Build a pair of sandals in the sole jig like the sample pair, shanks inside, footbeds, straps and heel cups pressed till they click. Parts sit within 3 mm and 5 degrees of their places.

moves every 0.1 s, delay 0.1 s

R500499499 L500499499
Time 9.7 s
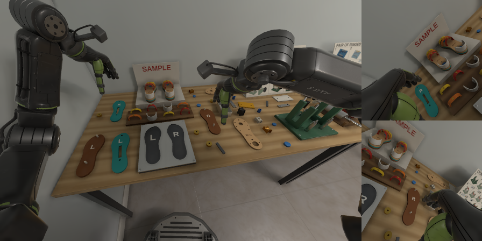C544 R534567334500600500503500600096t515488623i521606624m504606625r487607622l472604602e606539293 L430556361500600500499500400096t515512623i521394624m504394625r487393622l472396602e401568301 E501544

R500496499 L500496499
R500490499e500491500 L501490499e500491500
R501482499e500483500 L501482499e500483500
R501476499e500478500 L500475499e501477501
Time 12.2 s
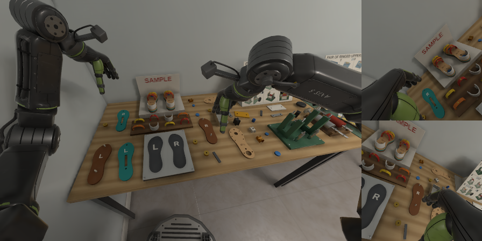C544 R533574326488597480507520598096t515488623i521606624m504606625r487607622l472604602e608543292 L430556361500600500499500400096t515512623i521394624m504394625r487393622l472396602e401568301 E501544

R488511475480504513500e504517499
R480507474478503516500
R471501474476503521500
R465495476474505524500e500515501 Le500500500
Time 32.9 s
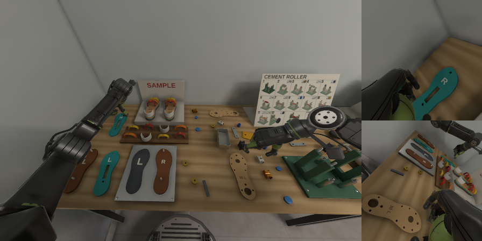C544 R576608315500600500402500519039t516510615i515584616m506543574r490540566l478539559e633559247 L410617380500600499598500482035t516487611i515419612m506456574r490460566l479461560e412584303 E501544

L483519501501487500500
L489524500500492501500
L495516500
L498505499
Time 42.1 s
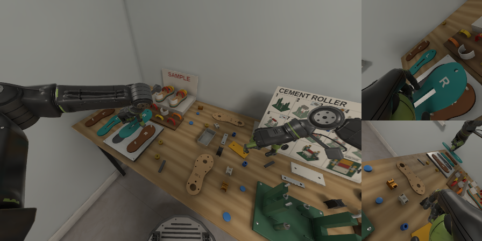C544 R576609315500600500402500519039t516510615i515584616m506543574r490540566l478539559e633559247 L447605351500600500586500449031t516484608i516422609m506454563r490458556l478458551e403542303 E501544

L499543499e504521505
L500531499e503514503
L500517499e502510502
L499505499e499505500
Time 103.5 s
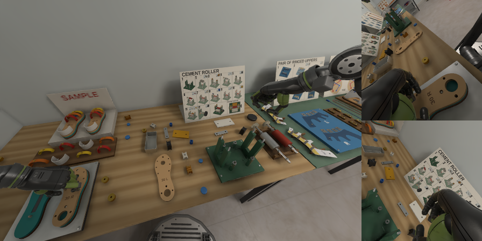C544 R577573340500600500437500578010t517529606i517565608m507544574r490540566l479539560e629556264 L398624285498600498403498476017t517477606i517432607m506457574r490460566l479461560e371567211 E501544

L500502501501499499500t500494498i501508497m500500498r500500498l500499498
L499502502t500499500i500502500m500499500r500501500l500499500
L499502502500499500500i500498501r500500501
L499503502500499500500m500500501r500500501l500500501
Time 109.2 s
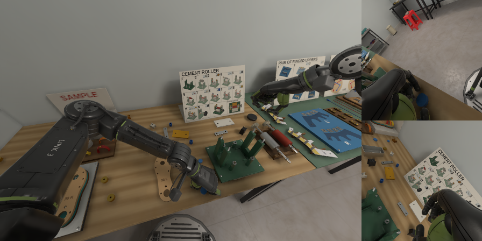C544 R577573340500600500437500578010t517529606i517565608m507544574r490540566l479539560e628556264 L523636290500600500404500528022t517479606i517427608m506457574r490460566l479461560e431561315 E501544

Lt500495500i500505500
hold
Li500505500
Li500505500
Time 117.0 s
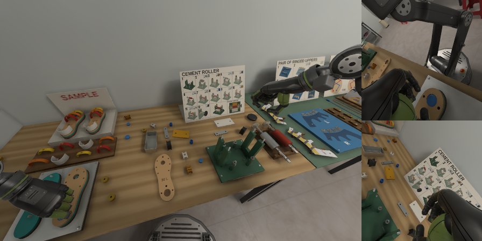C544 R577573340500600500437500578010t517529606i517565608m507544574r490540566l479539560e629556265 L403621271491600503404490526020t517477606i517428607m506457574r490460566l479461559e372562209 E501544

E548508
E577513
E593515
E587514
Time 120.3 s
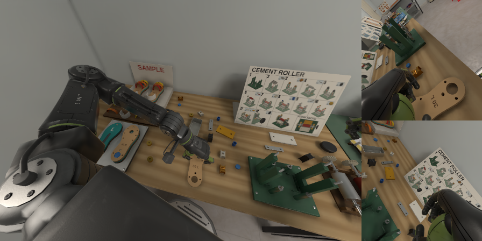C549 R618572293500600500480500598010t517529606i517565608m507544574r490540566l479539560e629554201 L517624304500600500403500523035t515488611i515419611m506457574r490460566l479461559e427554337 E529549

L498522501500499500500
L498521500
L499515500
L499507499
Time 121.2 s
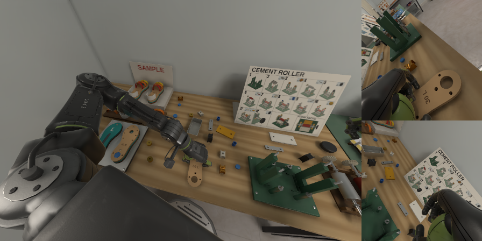C549 R618572293500600500480500598010t517529606i517565608m507544574r490540566l479539560e629554201 L517634304500600500403500522034t515487610i515420611m506457574r490460566l479461559e427560337 E529549

Lt499498501i500504500
Lt499497502i500505501m500500498r500500498l500500499
L499498499t500495500i501507498m500500497l500500498
L499497500t500494498m500500497r500500497l500500497
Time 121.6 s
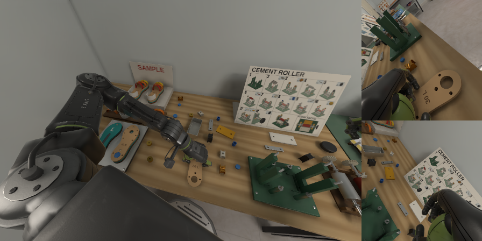C549 R618572293500600500480500598010t517529606i517565608m507544574r490540566l479539560e629554201 L517634304500600500402500522031t516485609i516421609m506457574r490460565l479461559e427560337 E529549

L499497500m500500497
L499494500t500492498i501507498r500499498
L498484500m500500498l500499499
L494474501t500491498i501508497r500499498
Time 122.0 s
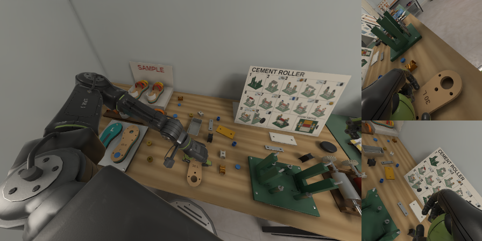C549 R618572293500600500480500598010t517529606i517565608m507544574r490540566l479539560e629554201 L517633304500600500403500522031t516485609i516422608m506456570r490460562l479461556e427559337 E529549

L481471504
Re501500500 L466474509t500489498i501510497m500500499l500500499e458479480
L456483511
L451493512t501488498i502511497m500500499r500500499
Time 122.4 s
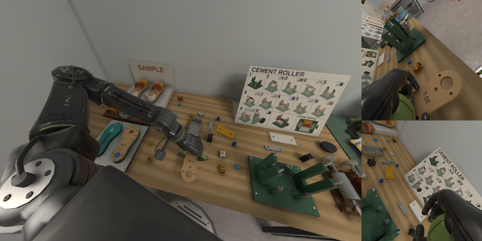C549 R618572293500600500480500598010t517529606i517565608m507544574r490540566l479539560e629554201 L509622307500600500402500522031t516485609i516422608m506456569r490459561l478460555e415552332 E529549

L449498513
L450498513t501486497i502512496m500499499l501500499
L450499513
L450499513t501485496i502513496m500500499r500499499
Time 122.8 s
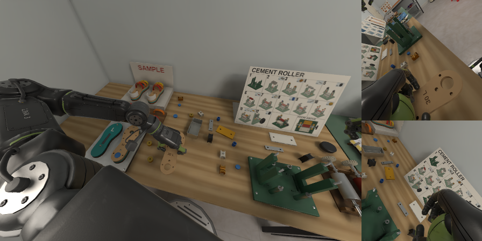C549 R618572293500600500480500598010t517529606i517565608m507544574r490540566l479539560e629555201 L488620312500600500402500522031t516485609i516422608m506456568r490459560l478460555e392554312 E529549

L450499513e472516446
L450499513t501484496i502515495m500500499r499499499l500499499e478514450
L449499513e485512455
L448499514t501483496i502516495m500500498r500500499e490509462
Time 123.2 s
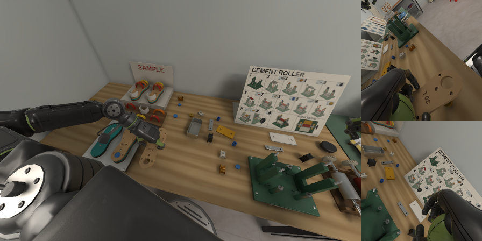C549 R619572293500600500480500598010t517529606i517565608m507544574r490540566l479539560e629555202 L466619318501600500402501522031t516485609i517422608m506456567r490458559l479460554e380559289 E529549

L450499514t500482495i502517494r500500499l500500499e494509469
L450499514
L449498514t500480494i502518494m500499499r500499499l500500499
L449499514
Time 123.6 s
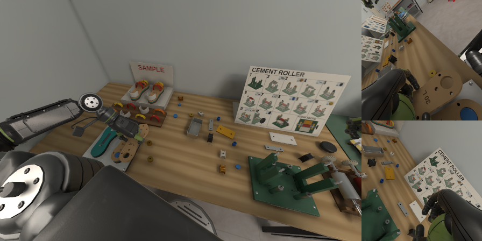C549 R619571293500600500480500598010t517529606i517565608m507544574r490540566l479539560e629555202 L444618324501600500402501522031t516485609i516422608m507456565r490458558l478459553e376563274 E529549

L449499514t501479493i503519493r500499499e499503489
L449499514e500503495
L449498514t501478493i504521492m500500499r500500499l500499499e500501499
L453499513
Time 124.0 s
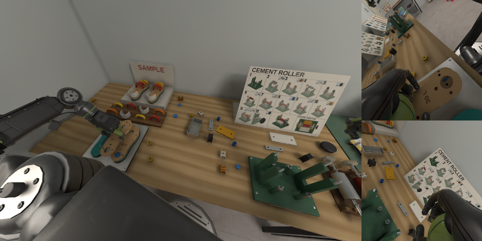C549 R619572293500600500480500598010t517529606i517565608m507544574r490540566l479539560e630555202 L422618329501600500402501522031t517484609i516421608m506455564r490457557l478459552e376564269 E529549

L467506509
L483511505
L493508503
hold
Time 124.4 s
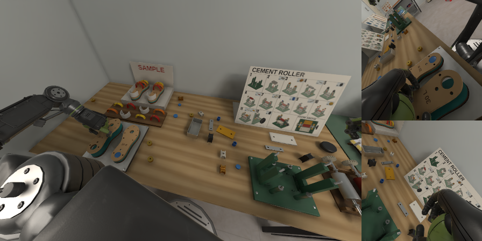C549 R619572293500600500480500598010t517529606i517565608m507544574r490540566l479539560e630555202 L408620333501600500403501522031t517484609i517421608m507455563r490457557l478458551e376564270 E529549

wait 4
L501499500
hold
hold
L502503499500499501500
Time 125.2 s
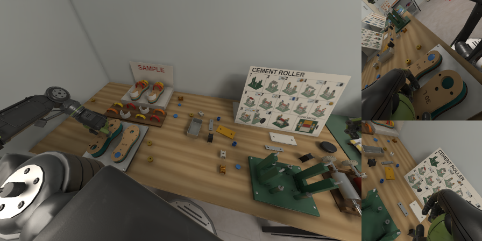C549 R619572293500600500480500598010t517529606i517565608m507544574r490540566l479539560e630555202 L407621333500600500403500522031t517484609i517421608m507455563r490457556l478458551e376564271 E529549

L502507499501499502500
L501507500501499502500
L500506500
L500504499
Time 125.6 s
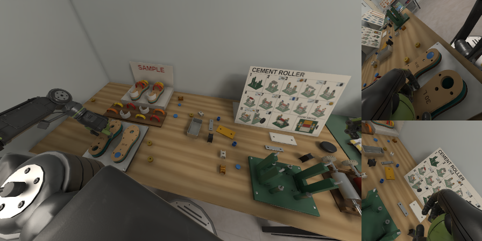C549 R619572293500600500480500598010t517529606i517565608m507544574r490540566l479539560e630555202 L407624333498600501402498521031t517484609i517421608m507455563r490457556l478458551e376564270 E529549

L501502499500499500500
L501501500500500500500
L500501500500502500500
L500502500
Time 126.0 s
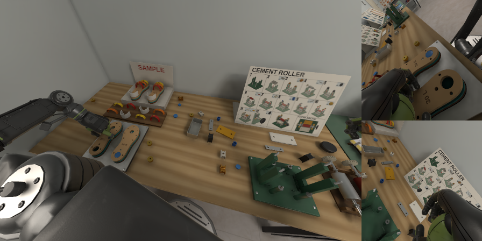C549 R619572293500600500480500598010t517529606i517565608m507544574r490540566l479539560e630555202 L407625333498600501402498521031t516484609i517421608m507455563r490457556l478458551e376564270 E529549

L501502500500500500500t500483495i501516495r500500499
Lt500494499i500506499r500500499
L501498500t500501502i500499502r500500501
L501495500t499503505i500497505r500500501
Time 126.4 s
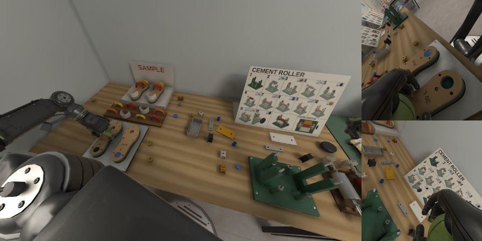C549 R619572293500600500480500598010t517529606i517565608m507544574r490540566l479539560e630555202 L407626333498600501402498522031t516485609i516422608m507455563r490457556l478458551e376564271 E529549

L501491500t499502505i500496505
L501488500t500502503i500496505m500501502r500501502l500501501
L500487500t500498496i500506495m500501511r500503509l501503509
L500492500t501489492i500512493r500502509l501503508
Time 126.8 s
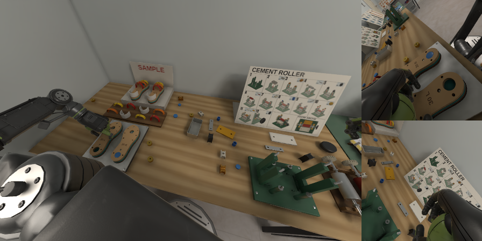C549 R619572293500600500480500598010t517529606i517565608m507544574r490540566l479539560e630555202 L407623333498600501402498522036t516487614i516417614m507455563r490458557l478458551e376563270 E529549

L501498501
L502502501t501492496i501508498
L501502501500500499500t500499499
L501502501
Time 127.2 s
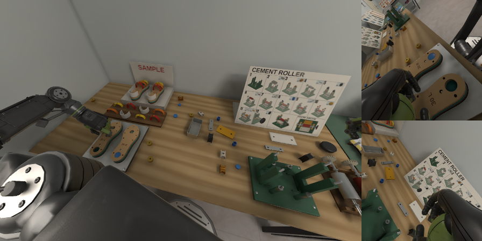C549 R619572293500600500480500598010t517529606i517565608m507544574r490540566l479539560e630555202 L408622334498600501402498522019t517477606i517430607m506456574r490460566l479461559e376563271 E529549

L501502502t500501500
L502502502t501498500
L502502501500501499500t500496499i500505499m500500499r500500499
L501502501t500497500i500500501m500500501r499500500
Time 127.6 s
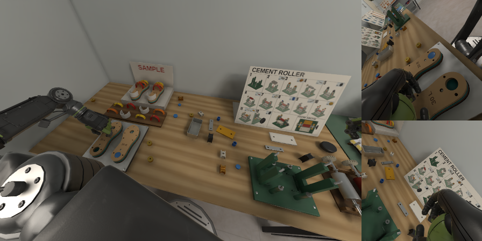C549 R619572293500600500480500598010t517529606i517565608m507544574r490540566l479539560e630555202 L408623334499600501402499522018t517477606i517432607m506456574r490460566l479461559e376563272 E529549

L501502501t500495499i501505499m500500499r500500499l500500499
L501502501t500499501i499498501m500500501r500500501l500500501
L501502501499500499500
L501507500l500500501
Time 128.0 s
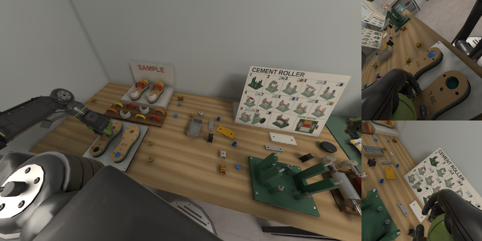C549 R619572293500600500480500598010t517529606i517565608m507544574r490540566l479539560e630555202 L408624335500600501403499522011t517472606i518436607m507456574r490460565l478461559e376563272 E529549

L501512500t500501500i500499500e501505503
L500511500
L499512499i500499501
L499513499
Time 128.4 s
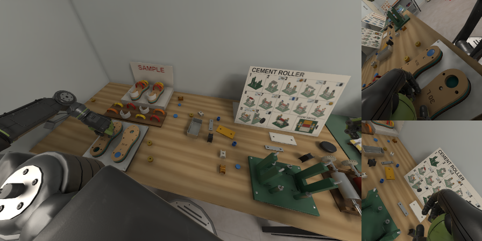C549 R618572293500600500480500598010t517529606i517565608m507544574r490540566l479539560e629555202 L409627336501600500403501522013t517473606i517433606m507456574r490460566l478461560e376564274 E529549

L500514500
Lt500501502i499498503
L499513499i499498503
L499508499t500497501i500502501m500500498r500500498l501500498
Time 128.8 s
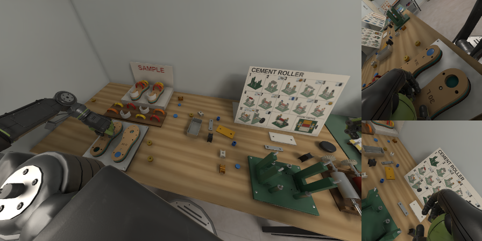C548 R618572293500600500480500598010t517529606i517565608m507544574r490540566l479539560e629555203 L408627336501600501403501522013t517473604i518433605m507456574r490460566l478461560e376564275 E529549

L499502500t501494500i501505500m500500497r500500497
L499496500t501492499i501506499m500500497l501499497
L500489500t501494499m500500497r500500497
L501481499t499505502i499495502m500500503r500500502l500500502
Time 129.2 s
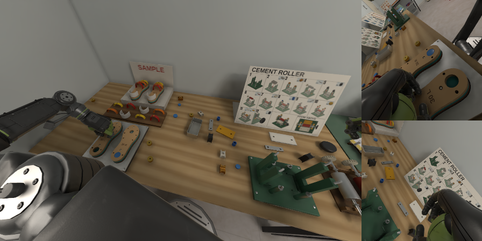C549 R619572293500600500480500598010t517529606i517565608m507544574r490540566l479539560e630555202 L408626335500600500403500522007t518468605i518437606m507456572r490460564l479461558e376564273 E529549

L501479499m500500502r500500502l500500502
L501486499
Lm500500501r500500501l500500501
hold
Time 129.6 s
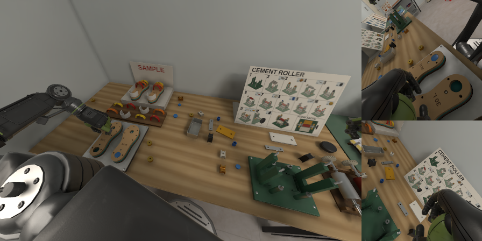C549 R619571293500600500480500598010t517529606i517565608m507544574r490540566l479539560e630555202 L409619335500600500403500523013t517473606i517433607m507456573r490460565l479461559e376563272 E529549

hold
L515499497500499500500
L538500492500496500500
L552500489500495500500
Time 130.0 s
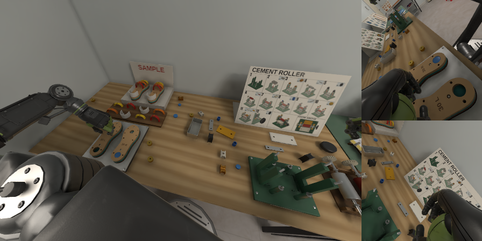C549 R619571293500600500480500598010t517529606i517565608m507544574r490540566l479539560e630555202 L413619334500600500402501521014t517473607i517433608m507456574r490460566l479461560e376563272 E529549

L556500488500495500500t500501500i500499500e500501501
L556500488501495500500t500502500i500498500e501502505
L556501489501494499500t500502500
L555500489500494499500
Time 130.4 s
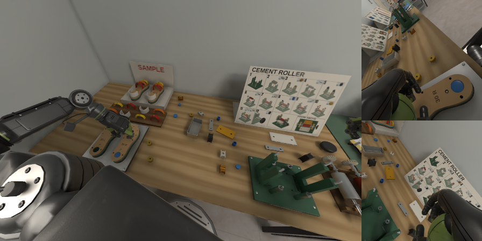C549 R618571293500600500480500598010t517529606i517565608m507544574r490540566l479539560e629555202 L437620329500600500401500513016t517474607i517431608m507456574r490460566l479461560e376563273 E529549

L556501488500495499500
L556500488500495499500
L555500489500494500500
L555501489501494500500
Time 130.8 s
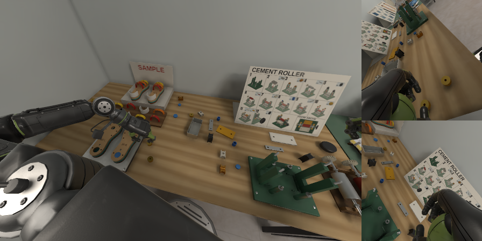C549 R619572293500600500480500598010t517529606i517565608m507544574r490540566l479539560e629555202 L461621324500600499400500505017t517475607i517431608m507456574r490460566l479461560e378559284 E529549

L556501489501495499500
L556501488500495499500
L556500488500495499500
Re501500500 L555500489501494499500e548489558
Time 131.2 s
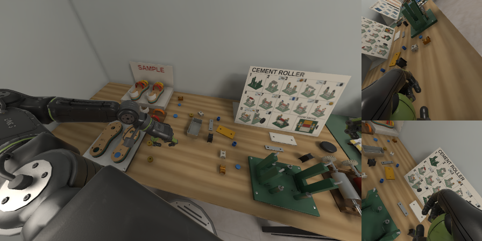C549 R618572293500600500480500598010t517529606i517565608m507544574r490540566l479539560e629555202 L485622320499600499400499497017t517475607i517431608m507456574r490460566l479461560e388555306 E529549

L556500488501494499500
L556500488501495499500
L555501488500495500500
L555501489500494499500
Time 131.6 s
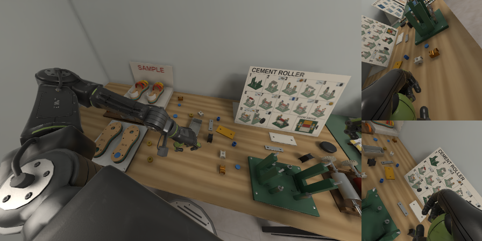C549 R618572293500600500480500598010t517529606i517565608m507544574r490540566l479539560e629555202 L509622314499600500401499490017t517475607i517431608m507456574r490460566l479461560e411553330 E529549

L555500489501494499500e567507525
L554500488501495499500
L554500488501495499500
L554500488501494499500
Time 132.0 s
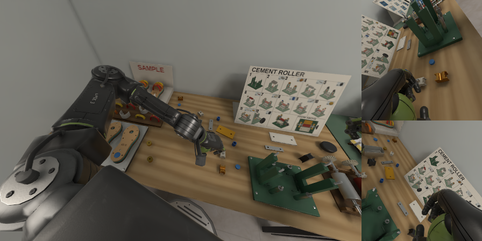C549 R618572293500600500480500598010t517529606i517565608m507544574r490540566l479539560e629555202 L534623310500600500402500482017t517475607i517431608m507456574r490460566l479461560e441556341 E529549

L554501489500494500500e563507498
L548503490500495500500e555505494
L541506491501496499500e544508492
L526506494
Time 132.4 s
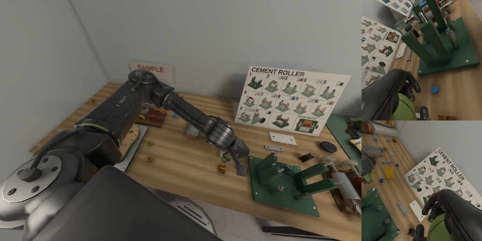C549 R618572292500600500480500598010t517529606i517565608m507544574r490540566l479539560e628555202 L556624305499600499404499474017t517475607i517431608m507456574r490460566l479461560e467559341 E529549

L509501498
L500499500
hold
hold
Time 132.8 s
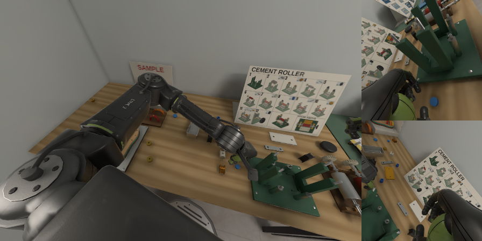C549 R618572293500600500480500598010t517529606i517565608m507544574r490540566l479539560e629555202 L561625304500600500404500472017t517475607i517431608m507456574r490460566l479461560e475561339 E529549

hold
L498499500
L497499500
hold
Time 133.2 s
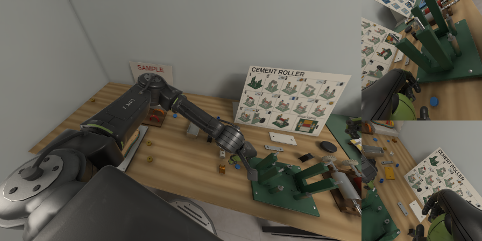C549 R618572293500600500480500598010t517529606i517565608m507544574r490540566l479539560e629555202 L561625304500600500404500473017t517475607i517431608m507456574r490460566l479461560e474561339 E529549

hold
hold
L500512495
L502523491
L501522493
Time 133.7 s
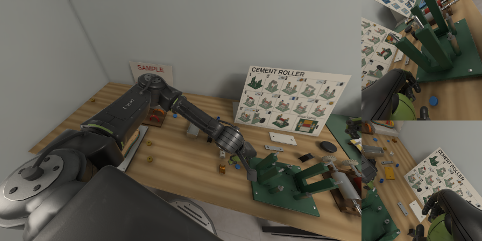C549 R618572293500600500480500598010t517529606i517565608m507544574r490540566l479539560e629555202 L561627303500600500404500473017t517475607i517431608m507456574r490460566l479461560e475563339 E529549

L500515497
L499507499
hold
hold
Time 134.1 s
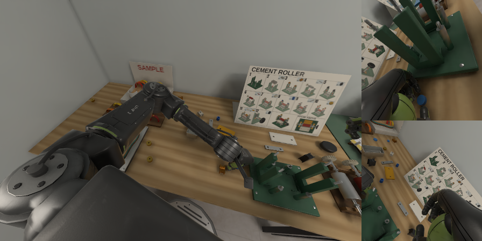C549 R618572293500600500480500598010t517529606i517565608m507544574r490540566l479539560e629555202 L562635301500600500404500473017t517475607i517431608m507456574r490460566l479461560e476568337 E529549

Lt500495500i500505500
hold
Li500505500
Li501505500
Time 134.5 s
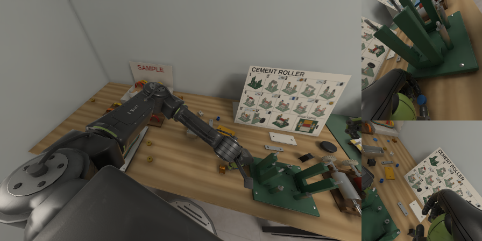C549 R618572293500600500480500598010t517529606i517565608m507544574r490540566l479539560e629555202 L562635302500600500404500473011t517471607i517435608m507456574r490460566l479461560e476568337 E529549

Li500505500
Lt501499500i501505500
Li500501500
Lt500499499i500501499m500500499r500500499l500500499
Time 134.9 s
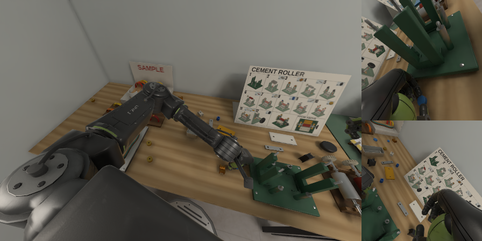C549 R618572293500600500480500598010t517529606i517565608m507544574r490540566l479539560e629555202 L562635302500600500404500473008t517470607i518439608m507456574r490460566l479461560e476568337 E529549

Lt500496498i501503498m500500497r500500497l500500497
Ll501500497
Lt500496498i501505498m500500497r500500497
Lt500496498i500506498m500500497r500500497l501499498
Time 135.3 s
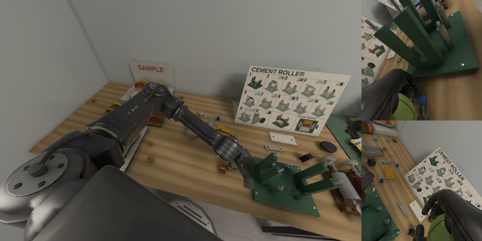C549 R618572293500600500480500598010t517529606i517565608m507544574r490540566l479539560e629555202 L562635302500600500404500473006t518469606i519439608m507456571r490460563l479461557e476568337 E529549

Lm500500497l501500498
L499498500m500500497r500500497l500500498
L499494500m500500497r500500497l500500498
L499486500e501488502
